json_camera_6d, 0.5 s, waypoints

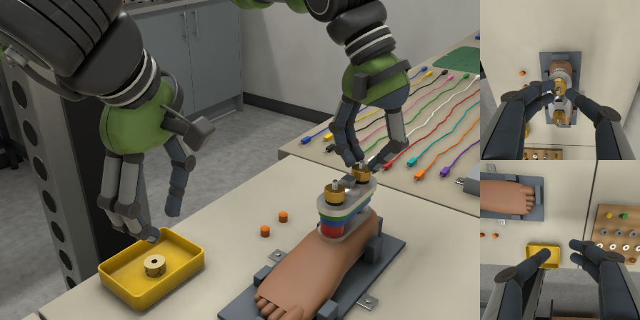R -88 59 481, 4 88 46, -54 41 -74, 28, tips 0 -23 146, 12 22 147, -12 23 146. L 178 -3 641, 1 87 49, 67 36 -65, 15, tips 0 17 145, 12 -16 146, -12 -15 146. Base. Camera 464, -4 -88 -47
{"right": {"position": [-0.088, 0.059, 0.481], "rotation": [0.842, 0.223, -0.491, -0.538, 0.409, -0.737], "gripper": 0.028, "thumb": [0.000, -0.023, 0.146], "index": [0.012, 0.022, 0.147], "middle": [-0.012, 0.023, 0.146]}, "left": {"position": [0.178, -0.003, 0.641], "rotation": [0.741, -0.339, 0.580, 0.672, 0.360, -0.647], "gripper": 0.015, "thumb": [0.000, 0.017, 0.145], "index": [0.012, -0.016, 0.146], "middle": [-0.012, -0.015, 0.146]}, "base": [0.000, 0.000, 0.000]}

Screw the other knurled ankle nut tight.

{"right": {"position": [-0.089, 0.058, 0.482], "rotation": [0.842, 0.227, -0.489, -0.538, 0.405, -0.739], "gripper": 0.028, "thumb": [0.000, -0.023, 0.145], "index": [0.012, 0.022, 0.147], "middle": [-0.012, 0.021, 0.146]}, "left": {"position": [0.178, -0.004, 0.642], "rotation": [0.521, -0.409, 0.749, 0.853, 0.255, -0.455], "gripper": 0.017, "thumb": [0.000, 0.017, 0.145], "index": [0.012, -0.016, 0.146], "middle": [-0.012, -0.017, 0.146]}, "base": [0.000, 0.000, 0.000]}
